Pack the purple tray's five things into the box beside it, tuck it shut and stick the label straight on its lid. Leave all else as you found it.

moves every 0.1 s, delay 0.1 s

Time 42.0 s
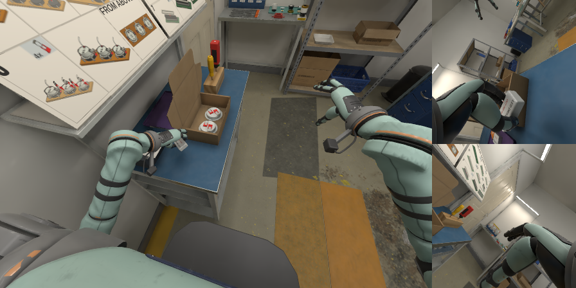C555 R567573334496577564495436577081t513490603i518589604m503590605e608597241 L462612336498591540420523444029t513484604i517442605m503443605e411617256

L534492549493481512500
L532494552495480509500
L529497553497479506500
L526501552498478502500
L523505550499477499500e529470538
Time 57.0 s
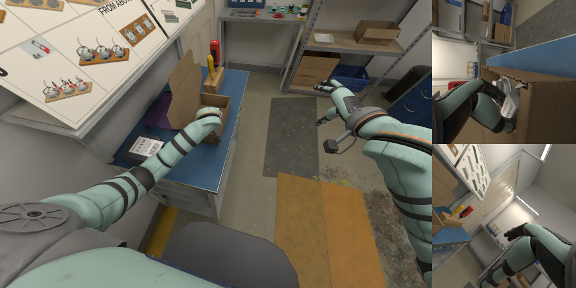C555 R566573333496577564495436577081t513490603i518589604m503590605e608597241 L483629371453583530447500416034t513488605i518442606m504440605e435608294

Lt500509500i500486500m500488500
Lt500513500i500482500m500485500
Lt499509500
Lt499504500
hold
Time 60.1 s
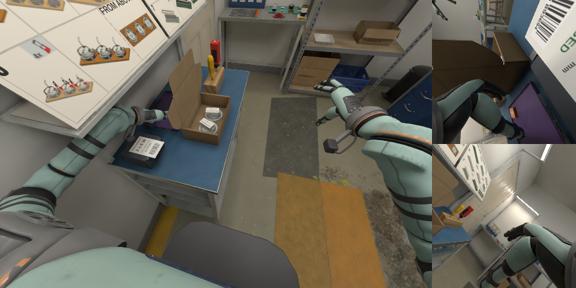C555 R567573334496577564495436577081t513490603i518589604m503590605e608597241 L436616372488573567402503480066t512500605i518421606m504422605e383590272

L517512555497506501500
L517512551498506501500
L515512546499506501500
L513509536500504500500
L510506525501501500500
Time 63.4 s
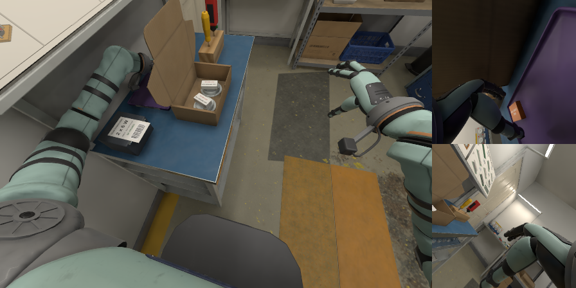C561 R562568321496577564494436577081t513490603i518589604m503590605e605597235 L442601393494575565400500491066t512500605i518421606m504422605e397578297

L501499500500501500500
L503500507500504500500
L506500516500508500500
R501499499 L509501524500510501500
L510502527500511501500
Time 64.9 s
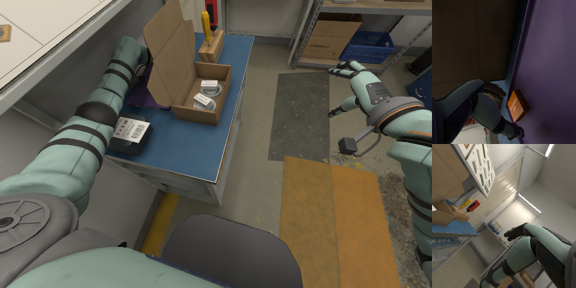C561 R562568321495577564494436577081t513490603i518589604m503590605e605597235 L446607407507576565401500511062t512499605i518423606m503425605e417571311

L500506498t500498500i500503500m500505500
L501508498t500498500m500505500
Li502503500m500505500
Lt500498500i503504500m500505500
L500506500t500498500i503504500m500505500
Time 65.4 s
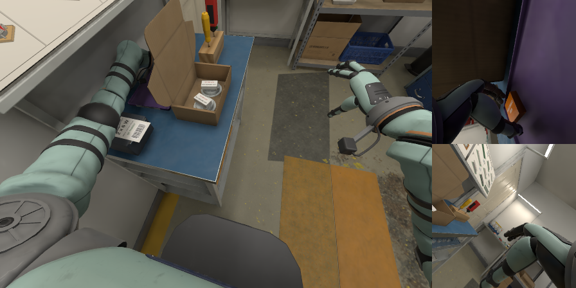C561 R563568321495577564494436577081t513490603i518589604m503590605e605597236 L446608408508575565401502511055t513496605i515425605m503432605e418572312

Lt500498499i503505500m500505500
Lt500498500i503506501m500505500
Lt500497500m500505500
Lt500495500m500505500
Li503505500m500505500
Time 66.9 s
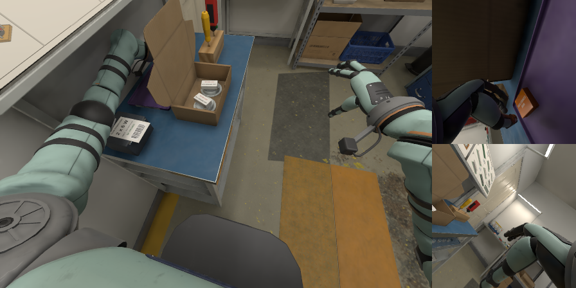C561 R562567321495577564494436577081t513490603i518589604m503590605e605597235 L446601407507576565401500511020t513479605i518437606m503456606e416570311

Lt500495500i500506500
Lt500494500i500506500
Lt500494500i500506500
Lt500494500i500506500
Lt500494500i500506500
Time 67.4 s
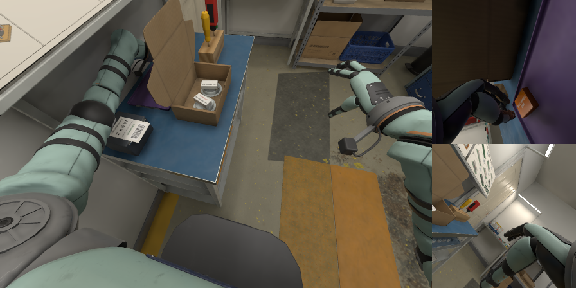C561 R562568321495577564494436577081t513490603i518589604m503590605e605597235 L446601407507576565401500511006t513471605i518446606m503459606e416570311

L501498499499497499500t500504500i500501500m500489500
L501497499495490498500t500511500i500494500m500485500
L501497499492484496500t500517500i500487500m500483500
L502498500491480495500t500518500i500484500m500484500
L502499500490479495500t500519500i500482500m500480500
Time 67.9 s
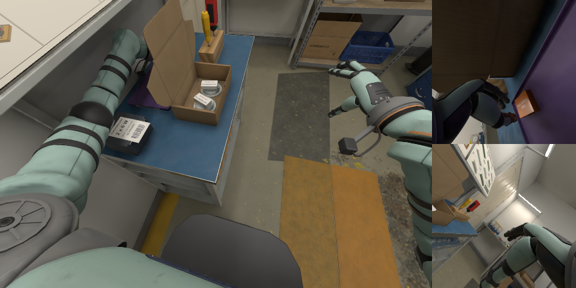C561 R562568321495577564494436577081t513490603i518589604m503590605e605597235 L446601407499581558400505492027t513480605i518440606m503443606e414570310

L502500500490479495500t500519500i500482500m500480500
L502500500490479495500t500518499i500483499m500481499
L502500500490479495500
L501500500490479495500
L501500500489479495500
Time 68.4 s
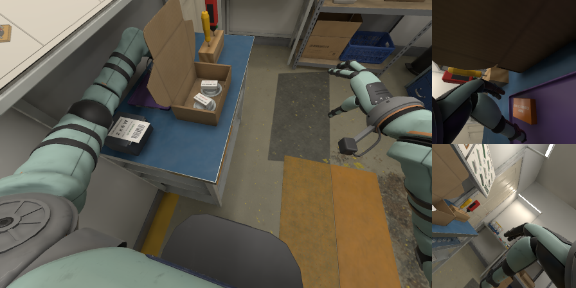C561 R562568321495577564494436577081t513490603i518589604m503590605e605597235 L447602408488592538413508452077t513505605i518416605m503417605e414569311

L501500500489479495500m500499500
L501501500490479495500
L501501500490479495500
L501502500491481495500
L501501500493485496500
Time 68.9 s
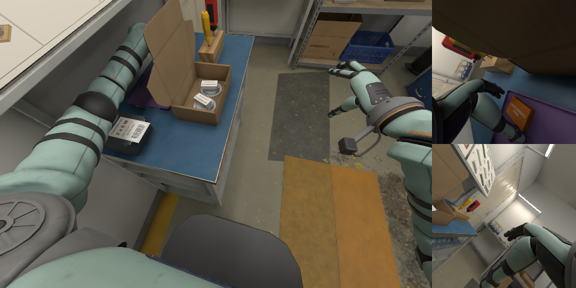C561 R562568321495577564494436577081t513490603i518589604m503590605e605597235 L447604408487598513440502420079t513506604i518415605m503415605e419566313

L500500499497492498500
L500499498
hold
hold
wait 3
L499498497
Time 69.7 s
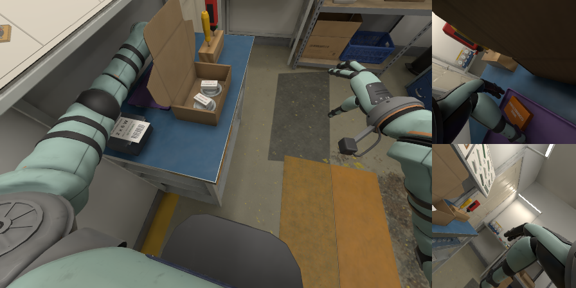C561 R562568321495577564494436577081t513490603i518589604m503590605e605597235 L447605408488599508448500414079t513506604i518415605m503415605e421565314

hold
hold
hold
L500506498t500495500i500506500m500505500
L499513497500499500500t500494500m500506500
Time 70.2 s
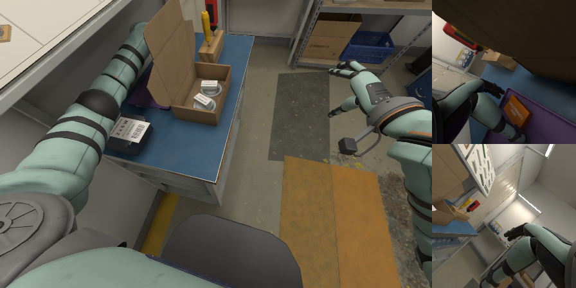C561 R562568321495577564494436577081t513490603i518589604m503590605e605597235 L447605408488599508448500414079t513506604i518415605m503415605e421565314

L499511497i500506500m500506500
L499505498t500495500i500506500m500506500
L500501498t500495500i500506500m500505500
Lt500494500i500506500m500505500
Lt500495500i500506500m500505500
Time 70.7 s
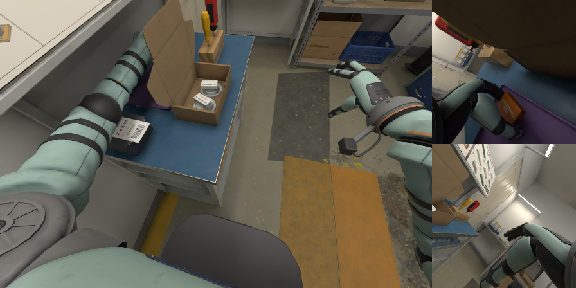C561 R562568321495577564494436577081t513490603i518589604m503590605e605597235 L447610407488599507449500414060t513497604i518426605m503425605e421568314

Lt500495500i500506500m500505500
Lt499500500i500501500m500505500
Lm500505500
Lt500498500i500501500m501500500
L500497498t501490500i500505500m501500500
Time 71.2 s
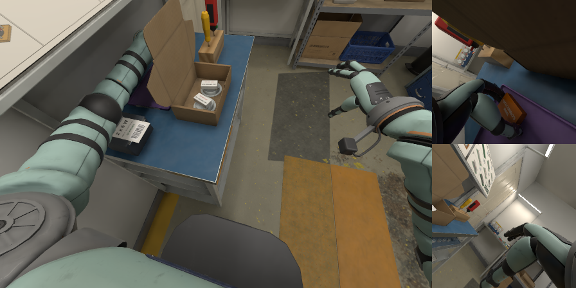C561 R562568321495577564494436577081t513490603i518589604m503590605e605597235 L447610407488599507449500414054t512497604i518429605m503431605e421568314

L500493498t501484500i500509500m500502500
L500488498t501481498i500512499m500505499
L500479498t501483499m500506499
L500474498i499513499m500507499
L500482498
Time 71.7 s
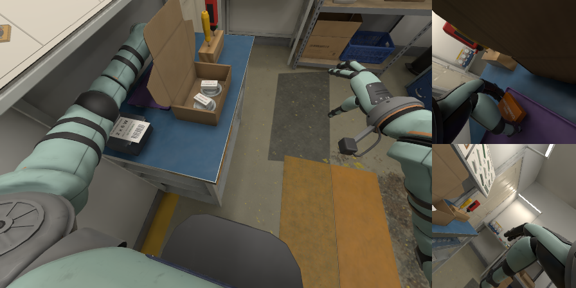C561 R562568321495577564494436577081t513490603i518589604m503590605e605597235 L447604407488599507449500414051t513493605i518430605m504430605e420566314

Lt501483498
L500497499
hold
L499498497500501500500
L496498488504504501500
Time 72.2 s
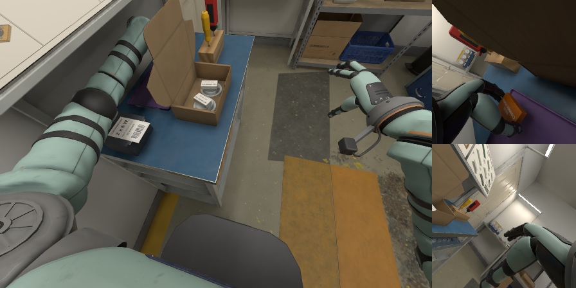C561 R562568321495577564494436577081t513490603i518589604m503590605e605597235 L447601407488599507449500414051t513494604i517430605m504431605e420564314

L491497478508508503500e465512483
L487497469510510503500
L485497464510511503500
L486497466510512503500
L489498472509511503500
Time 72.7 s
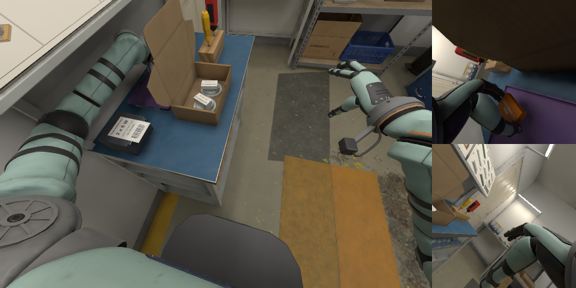C561 R563567321495577564494436577081t513490603i518589604m503590605e605597235 L441600394485596526435510425051t513494604i517430605m504431605e400570303

L494499483505506502500
hold
L500498499500501500500
L501498499
hold
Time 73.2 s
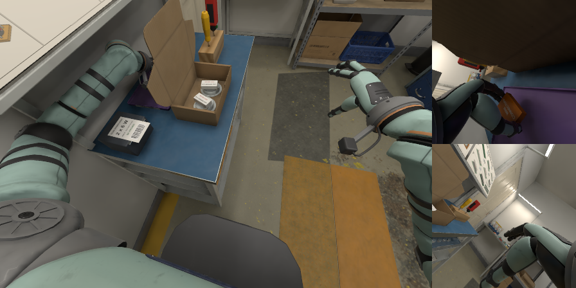C561 R563568321495577564494436577081t513490603i518589604m503590605e605597235 L439600389485593533429514431051t513494604i517430605m504431605e392570296

L500499498
R500495498
R500491498501500500500e498493498 L500499499e505498500
R500487498e497488495 L500499499e507495498
R500484498e497484494 L500499498e508492497
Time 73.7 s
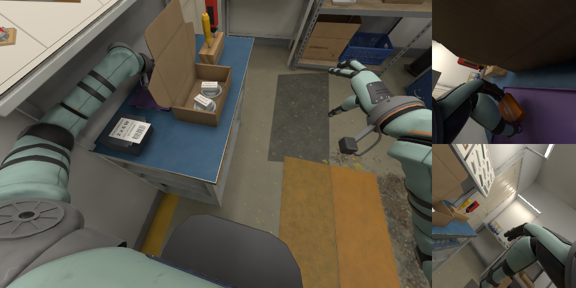C561 R563567322496576564494436576081t513490603i518589604m503590605e605598236 L439602390486593533429514431051t513494604i517430605m504431605e392572296

R500483498e497482494 Le509492497
R500481499e496479494 Le510490497
R501481499e496479494 Le511489497
R500481499e496479494 Le511488497
R500482499e497480495 Le511488497
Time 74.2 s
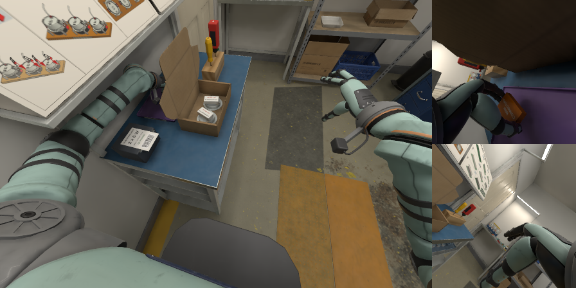C558 R565570328496576564494435576081t513490603i518589604m503590605e606599239 L441615396486593533429514431051t513494604i517430605m504431605e398579301

R501484499e497482495 L500498498e510489498
R501487499e497485497 L500497499e509491498
R500489500e498489498 L501497499e507493499
R500493500e498493500 L501497499e505495500
Re498497500 Le503498500
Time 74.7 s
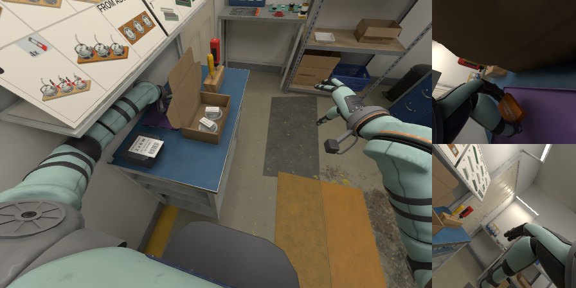C555 R566572333496576564495436576081t513490603i518589604m503590605e605600241 L443624401486593533428514431051t513494604i517430605m504431605e404583304

hold
hold
L497497486
R500498499500500500500 L493497472500498499500
R500498498 L491498459500493496500
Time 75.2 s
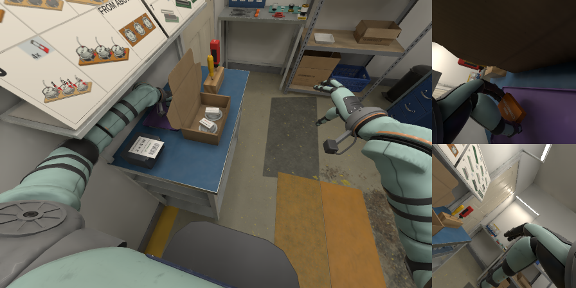C555 R566573333496577564495436576081t513490603i518589604m503590605e605600241 L442625397486593533429514431051t513494604i517430605m504431605e402583302

L491496450500489493500
L494486447500487489500
L499476449502485485500e477511457
L501471449504486483500e482514454
L501469448505490483500e484513451
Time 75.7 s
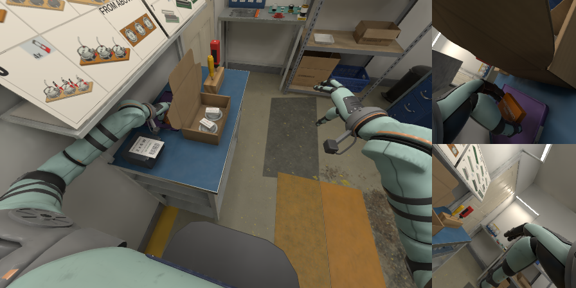C555 R567573334496577564494436576081t513490603i518589604m503590605e605600241 L440618371497594534451528418051t513494604i517430605m504431605e386587282

L501473445506494484500
L500480442507497486500
L502487441508501488500
L507494444508504490500i501511499m499505499
L516502455506505494500
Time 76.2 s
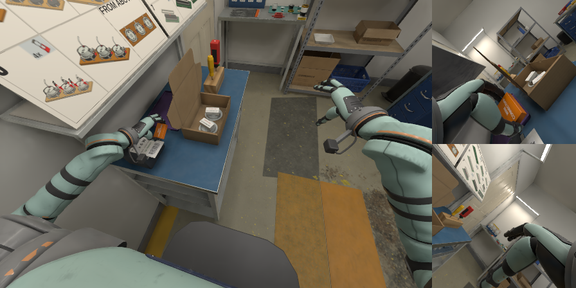C555 R567573334496577564494436576081t513490603i518589604m503590605e605600241 L442607341519587546466550420051t513494604i517430605m504431605e379593249

L526509469503505498500
L539515486500504501500
L548516501496502504500
L551511515491499508500
L549502526487495510500
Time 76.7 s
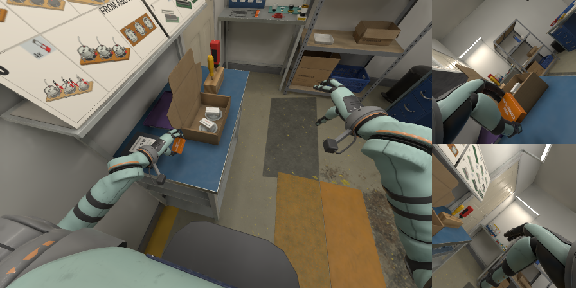C555 R567573334496577564495436577081t513490603i518589604m503590605e605600242 L461614332521587544461549422051t513494604i518430605m503431605e391606241

L542492534485491511500e569525575
L533485538484488511500
L526482540484486511500
L521484542485485510500
L516493543486485508500
